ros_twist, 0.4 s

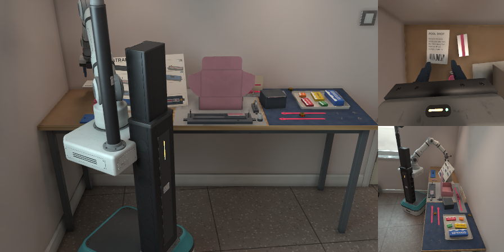R 576 -421 148, 26 -21 -94, -80 -59 -10, 50. Base. Camera -932 1062 839, 44 -77 -45, -87 -49 -1

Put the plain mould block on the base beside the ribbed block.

twist: {linear: {x: -0.080, y: -0.154, z: -0.109}, angular: {x: 0.10, y: 0.43, z: 0.14}}
gripper: {position: 0.050}
cmd_vel: {linear: {x: 0.000, y: 0.000}, angular: {z: 0.000}}
